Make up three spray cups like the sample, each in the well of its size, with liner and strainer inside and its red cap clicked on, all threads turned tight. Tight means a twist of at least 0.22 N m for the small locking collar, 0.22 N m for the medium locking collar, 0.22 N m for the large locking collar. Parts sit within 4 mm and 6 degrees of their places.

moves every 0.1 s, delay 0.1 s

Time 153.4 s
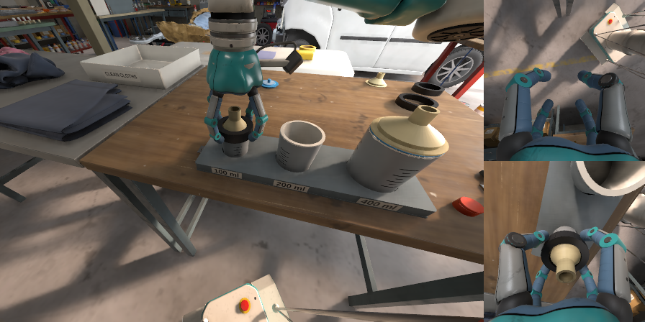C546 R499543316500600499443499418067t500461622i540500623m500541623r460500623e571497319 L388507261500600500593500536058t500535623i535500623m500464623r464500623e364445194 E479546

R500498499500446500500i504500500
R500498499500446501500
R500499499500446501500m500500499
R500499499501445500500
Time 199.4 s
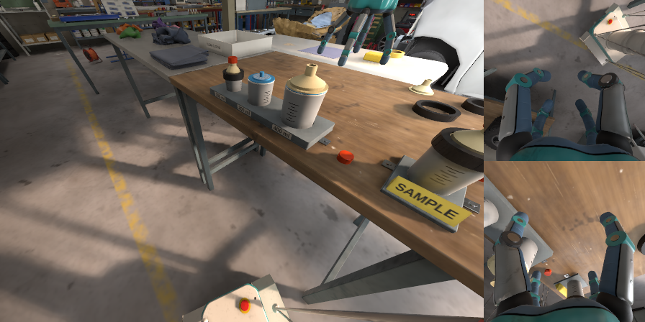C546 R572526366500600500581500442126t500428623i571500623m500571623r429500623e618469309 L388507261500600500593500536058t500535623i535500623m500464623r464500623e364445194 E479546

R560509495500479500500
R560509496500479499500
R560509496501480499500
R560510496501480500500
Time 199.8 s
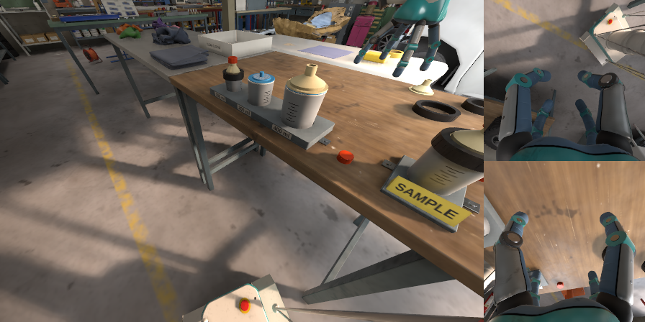C546 R598530364500600500595500468126t500428623i571500623m500571623r429500623e629466299 L388507261500600500593500536058t500535623i535500623m500464623r464500623e364445194 E479546

R560511495500480500500
R559513495500480499500
R558514496500480499500
R554515496500479500500
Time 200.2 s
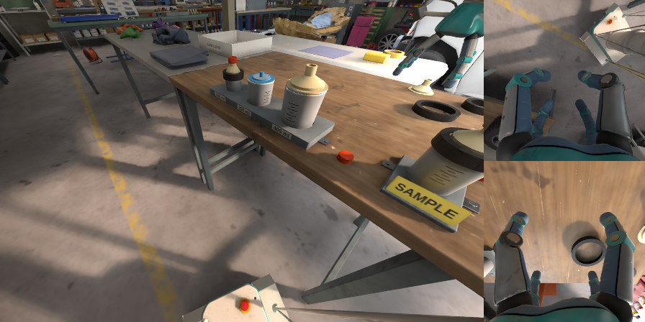C546 R623535362500600500600500497126t500428623i571500623m500571623r429500623e634464292 L388507261500600500593500536058t500535623i535500623m500464623r464500623e364445194 E479546

R548516496501479500500
R536517496501480499500
R524517498500480499500
R512514499500485500500
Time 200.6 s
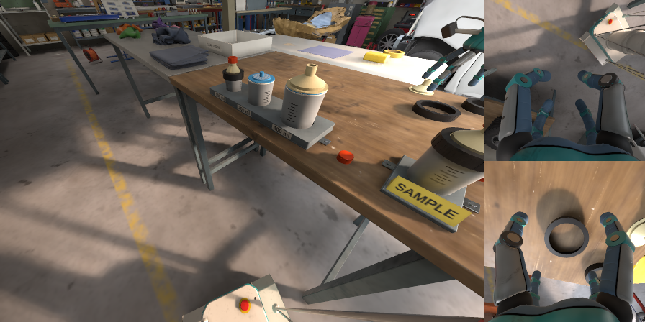C546 R643542360500600501596500526126t500428623i571500623m500571623r429500623e635468291 L388507261500600500593500536058t500535623i535500623m500464623r464500623e364445194 E479546

R504509499500492500500
R501504499500496499500
hold
hold
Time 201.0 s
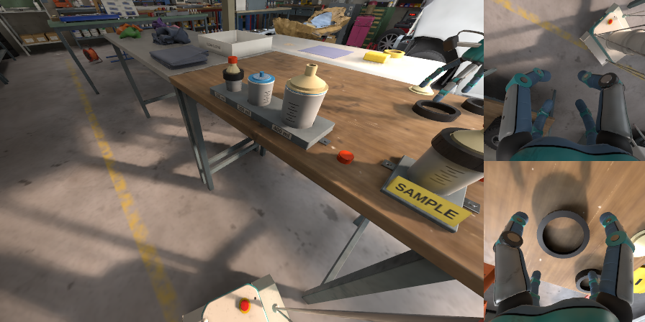C546 R647547360500600500591500541126t500428623i571500623m500571623r429500623e635471292 L388507261500600500593500536058t500535623i535500623m500464623r464500623e364445194 E479546

R497512500t500503500i497500500m500497500r502500500
R496525499t500512500i488500500m500488500r511500500
R497527499t500513500i488500500m500487500r512500500
R499520500t500511500i488500500m500488500r511500500
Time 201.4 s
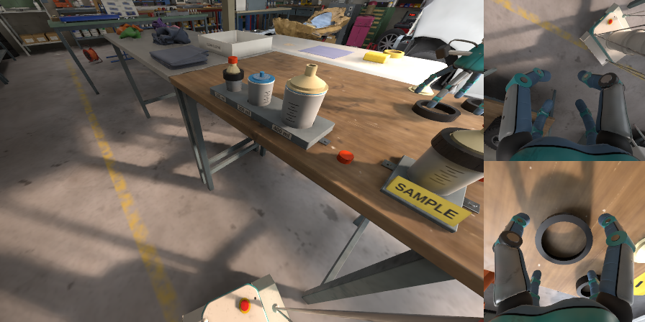C546 R646553360500600500591500541121t500433623i567500623m500567623r433500624e634474293 L388507261500600500593500536058t500535623i535500623m500464623r464500623e364445194 E479546

R500511499t500507500i488500500m500488500r511500500
R500504499i488500500m500488500r511500500
Rt500504500i490500500m500490500r511500500
Rt500503501i491500500m500491500r508500500
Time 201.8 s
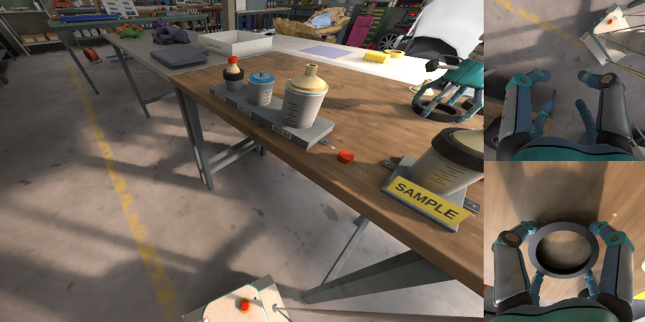C546 R645559360500600500591500541096t500444623i553500623m500553623r445500623e633478294 L388507261500600500593500536058t500535623i535500623m500464623r464500623e364445194 E479546

Rt500516501i468500496m500469496r531500496
Rt500531497i450500485m500451485r550500486
Rt500536494i445500479m500446479r556500480
R500495500
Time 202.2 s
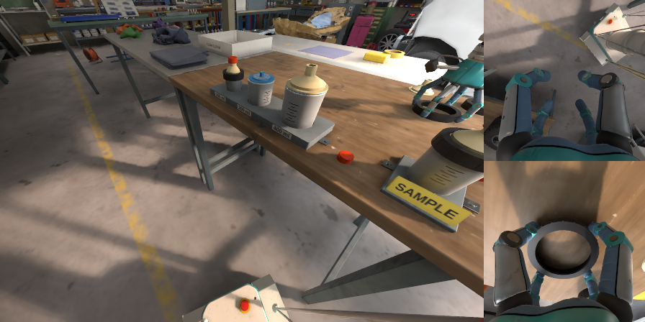C546 R645559360500600500591500541092t500446624i552500623m500551623r447500623e633478294 L388507261500600500593500536058t500535623i535500623m500464623r464500623e364445194 E479546

R498489499500499500500
R492480498500493500500
R484474497500487500500
R472470495500484500500
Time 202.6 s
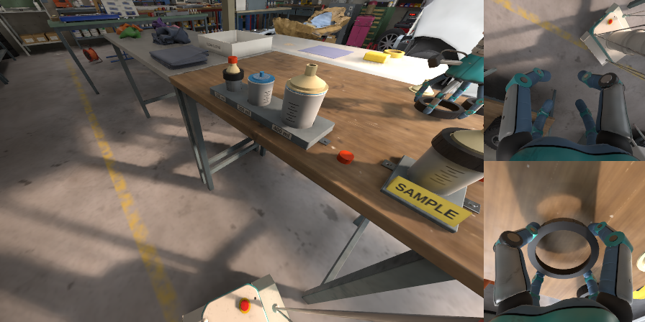C546 R644555360500600500589500545091t500446624i552500623m500551623r447500623e634475293 L388507261500600500593500536058t500535623i535500623m500464623r464500623e364445194 E479546

R462469493500483500500
R452468492500483500500
R446469491500483501500
R442470490500483501500
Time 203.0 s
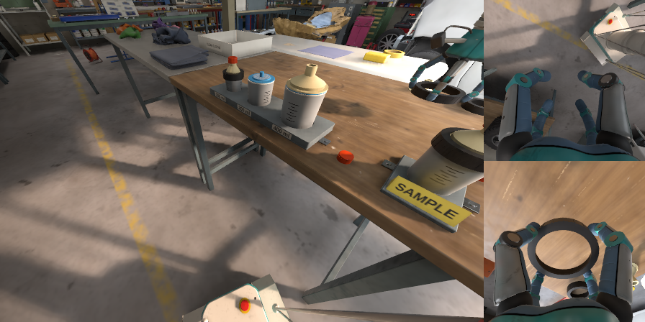C546 R629542357500600500576500565091t500446624i552500623m500551623r447500623e637465289 L388507261500600500593500536058t500535623i535500623m500464623r464500623e364445194 E479546

R441471490500483500500
R441473490500483500500
R440474490500483500500
R440475490499483501500
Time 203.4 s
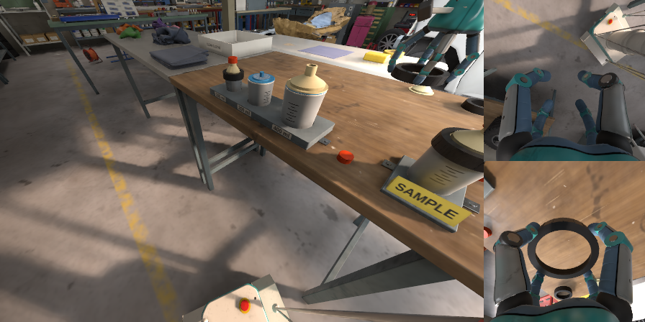C546 R603530353500600501557499582091t500446624i552500623m500551623r447500623e636460290 L388507261500600500593500536058t500535623i535500623m500464623r464500623e364445194 E479546

R440476490499483501500
R439477490500483500500
R439478489500483500500e476508528
R439480489500483500500e470508530
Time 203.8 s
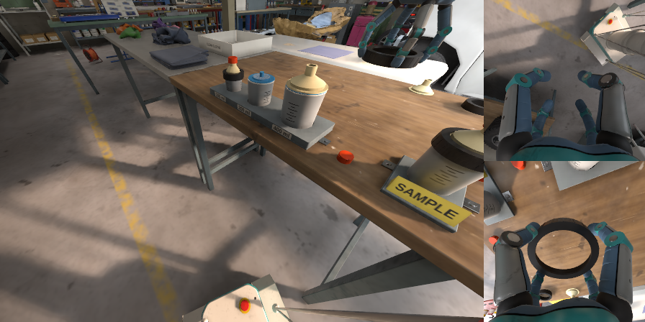C546 R577520350500600500534500594091t500446624i552500623m500551623r447500623e629464299 L388507261500600500593500536058t500535623i535500623m500464623r464500623e364445194 E479546

R439484489500483500500e465509531
R438492490499483501500
R440500490499483501500
R459516493500484500500
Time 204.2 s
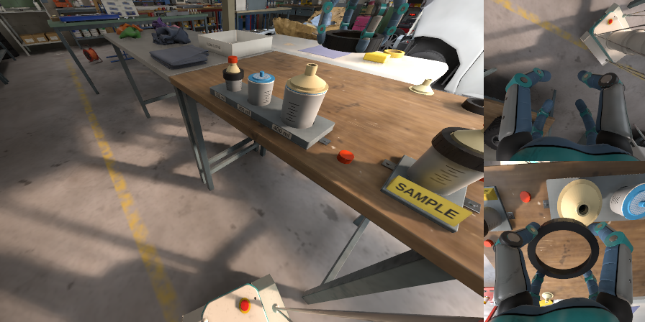C546 R551514345500600500509500600091t500446624i552500623m500551623r447500623e615468312 L388507261500600500593500536058t500535623i535500623m500464623r464500623e364445194 E479546

R479529496500484500500
R494529498500483501500
R500521499500484501500
R500511499501490500500
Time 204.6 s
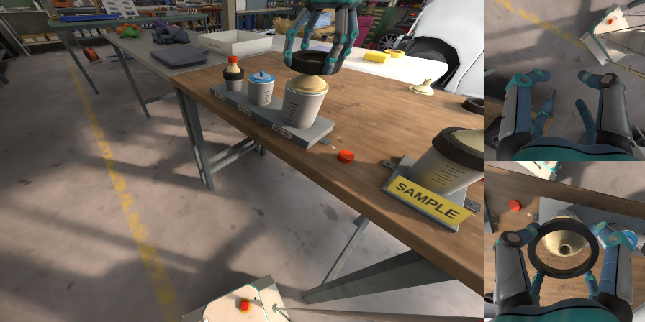C546 R539524343500600499484501599091t500446624i552500623m500551623r447500623e606474317 L388507261500600500593500536058t500535623i535500623m500464623r464500623e364445194 E479546

R500505499
hold
hold
hold
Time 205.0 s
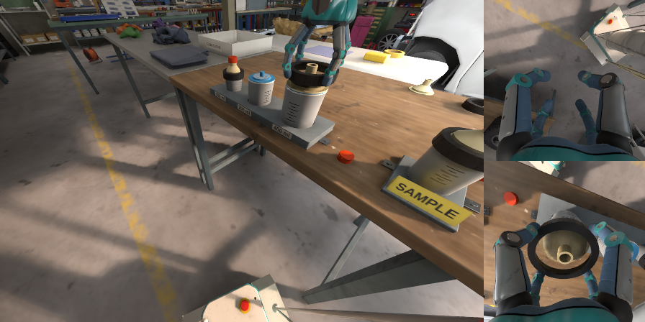C546 R539527343500600500475500597091t500446624i552500623m500551623r447500623e606476316 L388507261500600500593500536058t500535623i535500623m500464623r464500623e364445194 E479546

R500499500i445499479r555499480
R500501500
R499502499i445499479r555499480
R499502499i445499479r555499480
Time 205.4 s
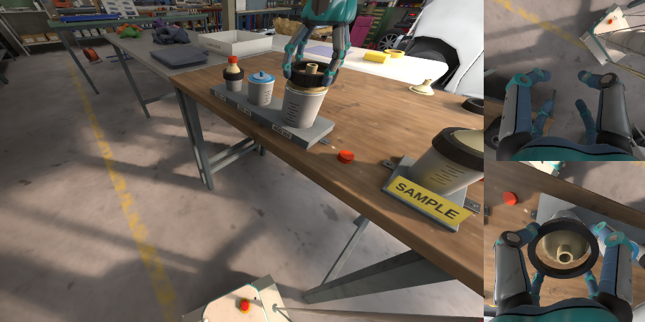C546 R539528344500600500476500597091t500446624i551500623m500551623r447500623e606476316 L388507261500600500593500536058t500535623i535500623m500464623r464500623e364445194 E479546

R499502499i445499479r555499480
R499503499i445499479r555499480
R499503499i445499479r555499480
R500503499i445499479r555499480
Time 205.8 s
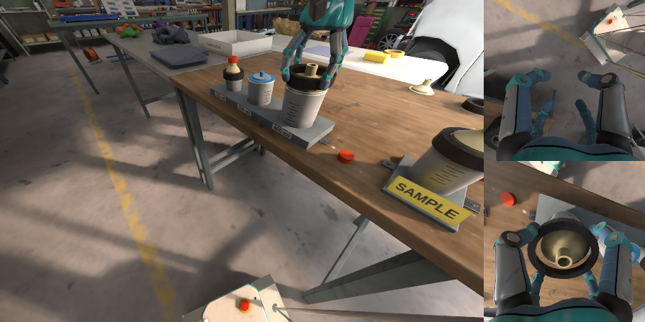C546 R538529343500600500476500597091t500446624i551500623m500551623r447500623e606477316 L388507261500600500593500536058t500535623i535500623m500464623r464500623e364445194 E479546

R500504499i445499479r555498480
R500504499i445498479r555498480
R500504500i445498479r555498480
R500504500i445498479r555498480
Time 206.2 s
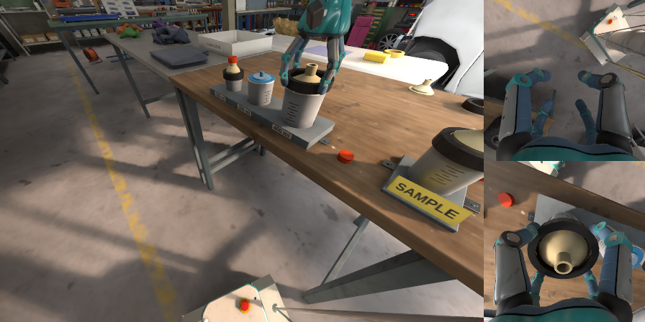C546 R538531343500600500476500597091t500446624i551500623m500551623r447500623e605478316 L388507261500600500593500536058t500535623i535500623m500464623r464500623e364445194 E479546

R500504499i445498479r555498480
R501503499i445498479r555498480
R501503499i445498479r555498480
R500498499i445498479r555498480
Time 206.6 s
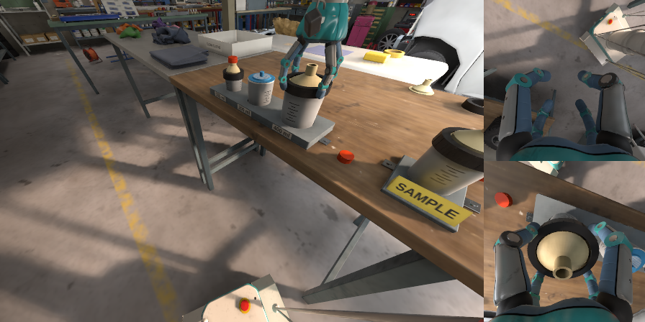C546 R538533343500600500476500597091t500446624i551500623m500551623r447500623e605479316 L388507261500600500593500536058t500535623i535500623m500464623r464500623e364445194 E479546

Ri445498479m500446480r555498480
Ri445498479r555498480
Ri445498479r555498480
Ri445498479r555498480
R501499500i445498479r555498480
R501500500i445498479r555498480
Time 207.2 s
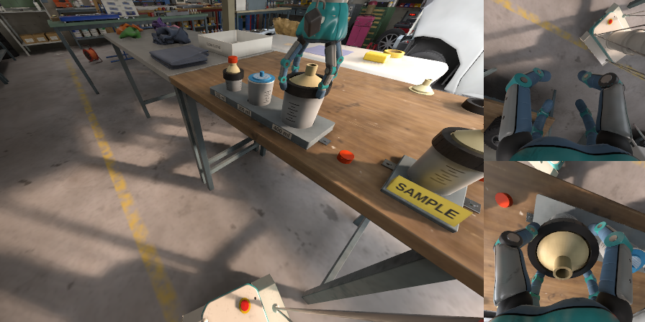C546 R538533343500600500476500597091t500446624i552500623m500551623r447500623e605479316 L388507261500600500593500536058t500535623i535500623m500464623r464500623e364445194 E479546

R501505500i445498479r555498480
R501508499500506500500i445498479r555498480
R501508499500526500500i445498479r555498480
R501508499499545500500i445498479r555498481
R501508499499553500500i445498479r555498481
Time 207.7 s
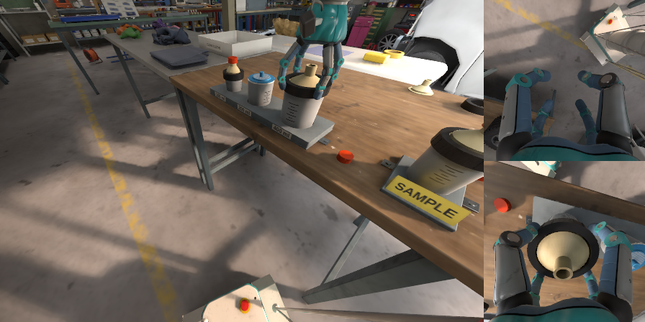C546 R538534344500600500491500600091t500446624i551500623m500551623r447500623e605480316 L388507261500600500593500536058t500535623i535500623m500464623r464500623e364445194 E479546

R501508499499555500500
R500508499499555500500
R500508499499554500500
R500508499499554500500
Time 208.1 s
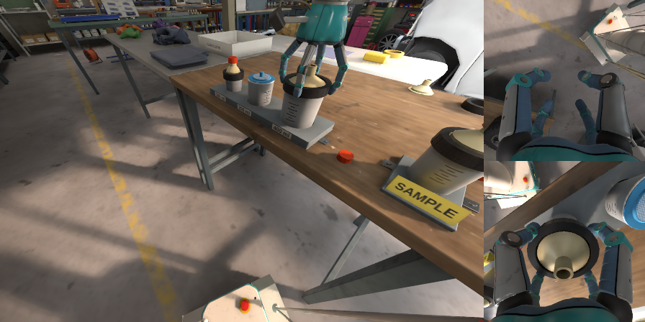C546 R538534344500600500564500577091t500446624i551500623m500551623r447500623e605482316 L388507261500600500593500536058t500535623i535500623m500464623r464500623e364445194 E479546

R500508499499554500500
R500508499499555500500
R500508499499555500500
R500508499499555501500
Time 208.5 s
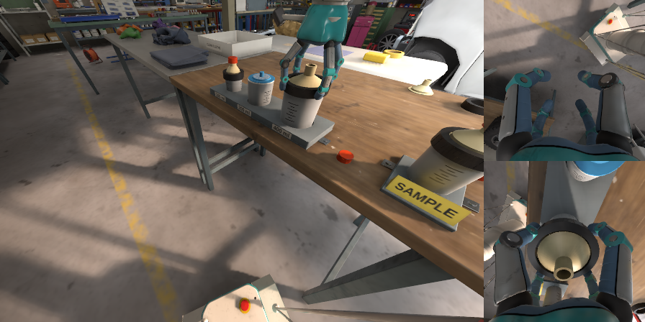C546 R538534344500600501600500509091t500447624i551500623m500551623r447500623e605484316 L388507261500600500593500536058t500535623i535500623m500464623r464500623e364445194 E479546

R500507500499555501500e498514497
R500507500499555500500
R500507500499554500500
R500507500499555501500
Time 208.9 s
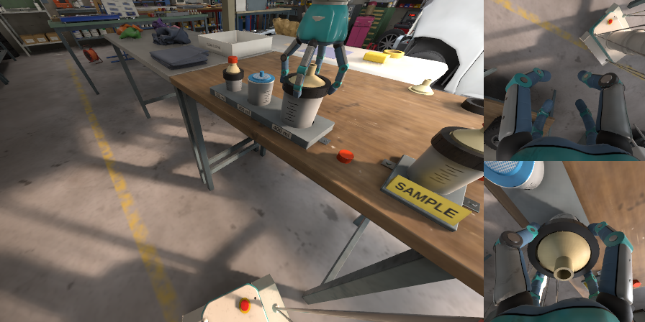C546 R538534344501600501576500435091t500447624i551500623m500551623r447500623e604487315 L388506261500600500593500536058t500535623i535500623m500464623r464500623e364445194 E479546

R500507500500554501500
R500507501500554500500
R500507501499555501500
R501507501499555501500e502505497
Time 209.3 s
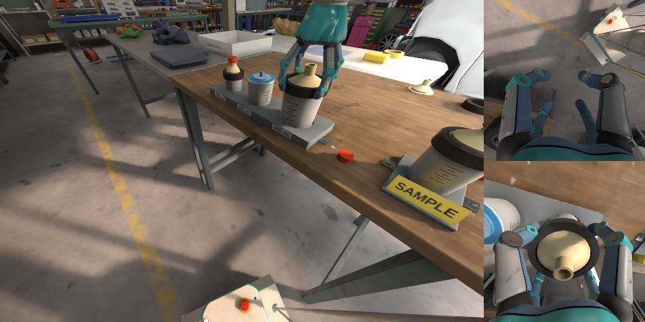C546 R538534344501600501509501400091t500447624i552500623m500551623r447500623e603490315 L388506261500600500593500536058t500535623i535500623m500464623r464500623e364445194 E479546

R501507501500554501500e501503498
R501507501500555500500
R501507500500555500500e502503498
R501507500499555501500e502501499
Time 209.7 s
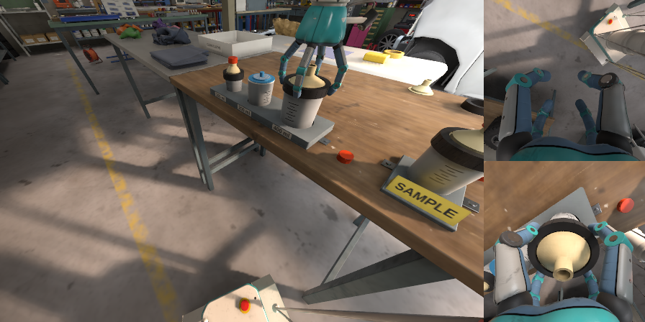C546 R538534344501600500435501424091t500447624i552500623m500551623r447500623e603492314 L388507261500600500593500536058t500535623i535500623m500464623r464500623e364445194 E479546

R502506500500548501500
R502506500500529500500
hold
hold
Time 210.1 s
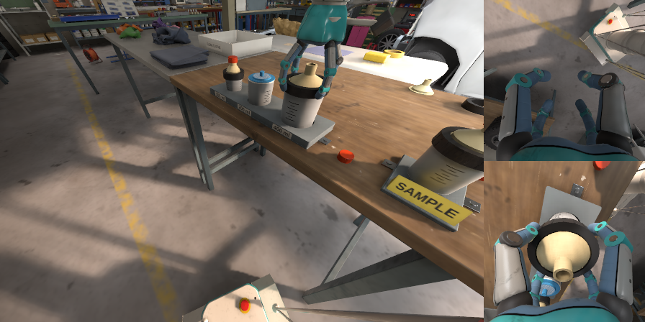C546 R538534344500600500403500477091t500446624i552500623m500551623r447500623e603492314 L388506261500600500593500536058t500535623i535500623m500464623r464500623e364445194 E479546

R502503500t500533495i450500483m500450483r551500484
R502501500t500515500i475500497m500475497r525500498
R502500500t500499500i500500501m500500501r500500501
R501500499500497500500t500498500i501500500m500501500r498500500
R501500499500478500500t500497500i502500500m500502500r497500500
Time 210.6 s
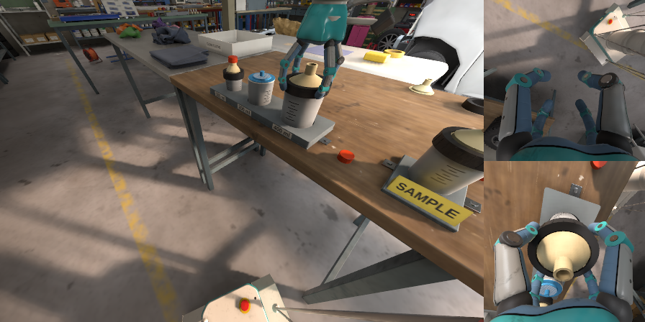C546 R538534343501600499402500479093t500445624i553500623m500552623r446500624e603491314 L388506261500600500593500536058t500535623i535500623m500464623r464500623e364445194 E479546

R501500499501457500500t500497500i503500500m500503500r497500500
R500500500501447501500t500494500i507500500m500507500r494500500
R500499499500445501500t500496500r496500500
R500499499500445500500i504500500
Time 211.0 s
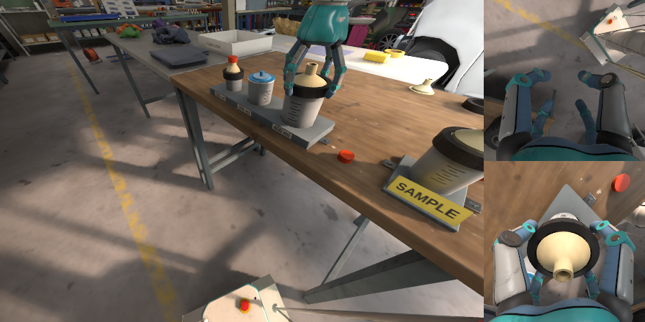C546 R538534343500600500425500434102t500441624i557500623m500556623r442500624e604489314 L388506261500600500593500536058t500535623i535500623m500464623r464500623e364445194 E479546

R500498500501445500500t500500499i501500500
R500499499501445500500
R500499499501445500500t500501500
R500499499501446500500
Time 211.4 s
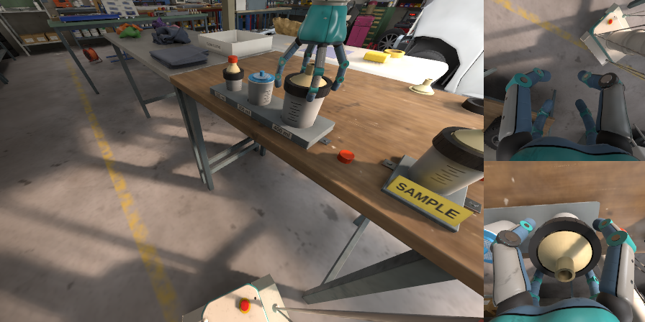C546 R538534343500600500497500400108t500439623i560500623m500560623r440500624e604486315 L388506261500600500593500536058t500535623i535500623m500464623r464500623e364445194 E479546

R501498500500445500500
R501499499500445500500
R500499499501445500500
R500499499501445500500
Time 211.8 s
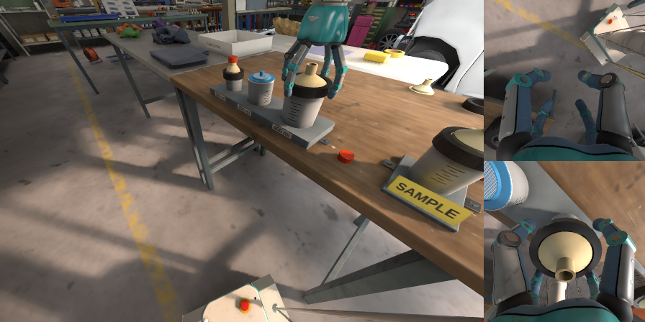C546 R538534343500600500570500428107t500440623i560500623m500560623r440500624e605483315 L388506261500600500593500536058t500535623i535500623m500464623r464500623e364445194 E479546

R500498500500445500500
R500499500500445500500
R500499500501445500500
R501498499501446500500
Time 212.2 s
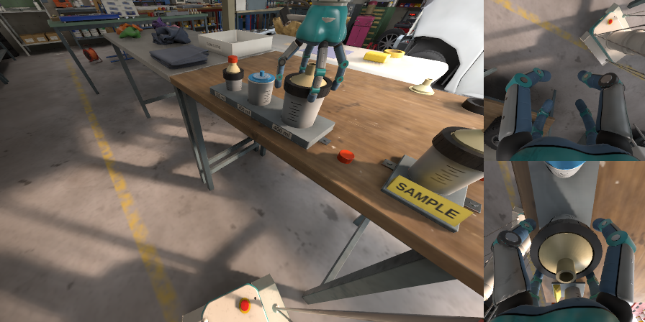C546 R538534343500600500600500502107t500440623i560500623m500560623r440500624e605481316 L388506261500600500593500536058t500535623i535500623m500464623r464500623e364445194 E479546

R501498499500445500500
R500499499500445500500
R500499500500445500500
R500499499501445500500
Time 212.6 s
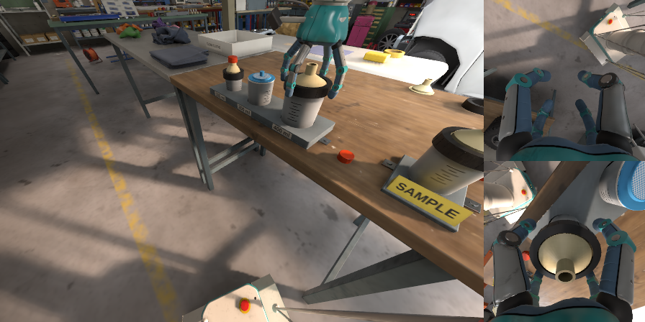C546 R538534343500600500568500573107t500440623i560500623m500560623r440500624e605479316 L388506261500600500593500536058t500535623i535500623m500464623r464500623e364445194 E479546

R500498499501445500500
R500499499500445500500
R500499500500445500500
R500499500501445500500
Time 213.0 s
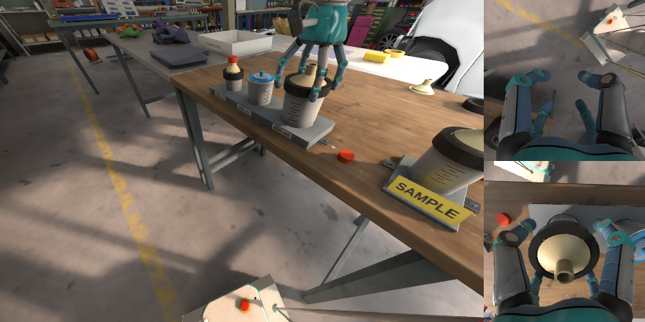C546 R538534343500600500495500600107t500440623i560500623m500560623r440500624e605477317 L388506261500600500593500536058t500535623i535500623m500464623r464500623e364445194 E479546

R501498499501449500500
R501498499500467500500
hold
hold
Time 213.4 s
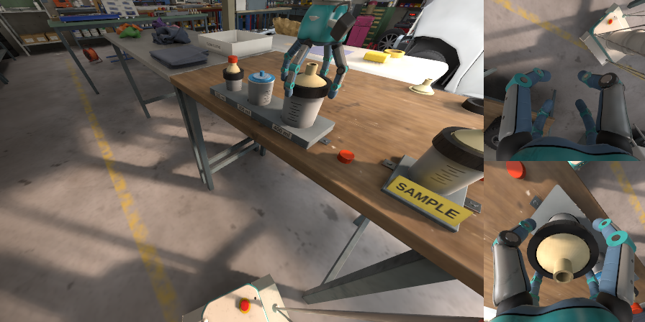C546 R538534343500600500433500574107t500440623i560500623m500560623r440500624e606476317 L388506261500600500593500536058t500535623i535500623m500464623r464500623e364445194 E479546

hold
Rt500508500i492500500m500492500r507500500
R500498499t500512500i488500500m500488500r511500500
Ri488500500m500488500r511500500
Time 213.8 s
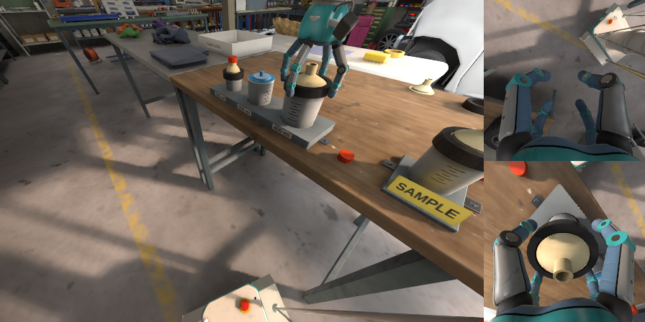C546 R538534343500600499432500573100t500444624i557500623m500557623r443500624e605476317 L388506261500600500593500536058t500535623i535500623m500464623r464500623e364445194 E479546

Rt500502500
Rt500517499i471500497m500469497r530500497
R500500499t500533494i452500487m500451486r550500487
R500506499t500538492i447500482m500446481r555500482
R500512499500503500500
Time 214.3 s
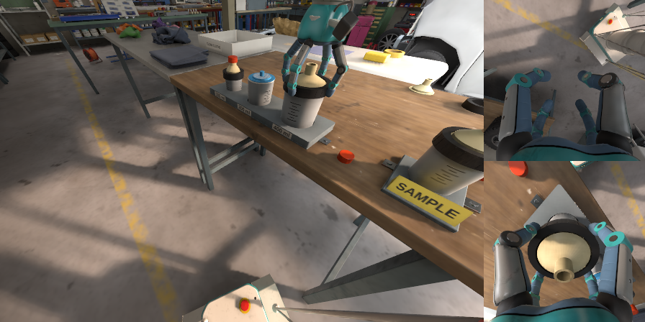C546 R538534343500600500432500573092t500447623i552500623m500552623r446500623e605476317 L388506261500600500593500536058t500535623i535500623m500464623r464500623e364445194 E479546

R500512499500522500500
R500512499499543500500i448500481m500447481
R501512499499553500500
R501512499499555500500
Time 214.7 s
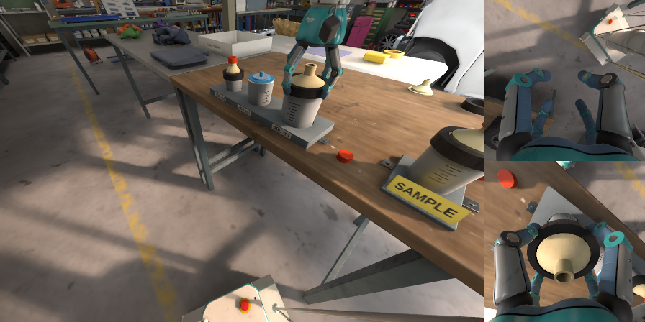C546 R538535344500600500458500591091t500447623i551500623m500552623r446500623e605477317 L388507261500600500593500536058t500535623i535500623m500464623r464500623e364445194 E479546

R501512499499555500500
R501511499499556500500
R501511498499556500500
R501511498499556500500
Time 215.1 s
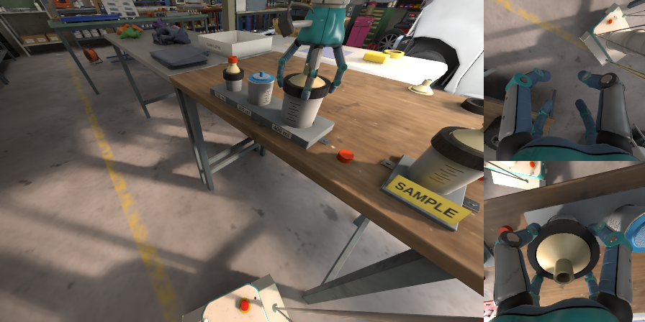C546 R538535344500600501535500593091t500447623i551500623m500552623r447500623e605478317 L388507261500600500593500536058t500535623i535500623m500464623r464500623e364445194 E479546

R500511498499556500500
R500511498499556500500
R500511498499555501500
R500511498499555501500
